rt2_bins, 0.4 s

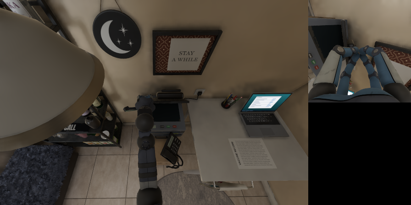R 628 52 497, 81 6 -59, 47 -67 57, 8, tips 0 -14 145, 10 -1 144, 0 11 145, -10 -1 144. Base. Head 0 58. Camera 269 0 1039, 53 0 -85, 0 -100 0

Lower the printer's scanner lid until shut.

0 128 128 98 128 128 128 234 128 128 128 130 128 129 128 129 129 126 128 129 128 128 128 128 128
